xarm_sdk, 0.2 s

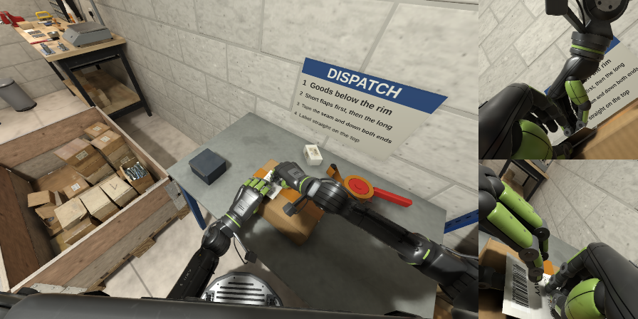R 459 -111 897, 34 21 -92, 78 48 39, 0, tips 14 45 120, 24 51 126, 4 48 124, -13 51 121, -28 53 109. L 404 -71 912, 73 -53 -43, -32 30 -90, 21, tips 14 -29 124, 21 -64 125, 4 -64 126, -13 -64 121, -27 -67 109. Base. Head 3 50. Camera 97 1 1433, 65 4 -76, 5 -100 0
right.set_servo_cartesian([459.1, -110.8, 897.3, 156.9, 0.1, 121.6])
right.set_gripper_position(0)
right.move_thumb(14.1, 44.9, 119.5)
right.move_index(24.0, 51.2, 125.7)
right.move_middle(3.7, 48.1, 123.8)
right.move_ring(-12.8, 51.1, 121.5)
right.move_little(-27.6, 52.8, 109.5)
left.set_servo_cartesian([404.2, -71.0, 912.4, -115.8, 2.6, -127.4])
left.set_gripper_position(185)
left.move_thumb(14.1, -28.5, 124.4)
left.move_index(21.1, -64.5, 125.5)
left.move_middle(3.8, -64.3, 125.6)
left.move_ring(-12.8, -64.3, 121.5)
left.move_little(-27.2, -66.9, 109.4)
base.move(0.0, 0.0, 0.0)
head.move(3.0, 49.7)

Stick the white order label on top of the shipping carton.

right.set_servo_cartesian([458.3, -111.6, 887.7, 157.8, 0.1, 121.4])
right.move_thumb(12.7, 41.3, 120.8)
right.move_index(23.7, 50.7, 125.5)
right.move_middle(3.9, 48.9, 125.2)
right.move_ring(-12.8, 51.8, 121.5)
left.set_servo_cartesian([389.7, -58.5, 910.7, -116.0, 2.6, -127.4])
left.set_gripper_position(248)
left.move_thumb(12.8, -21.3, 124.8)
left.move_ring(-12.8, -64.4, 121.5)
left.move_little(-27.3, -66.9, 109.4)
base.move(-0.1, 0.1, 0.0)
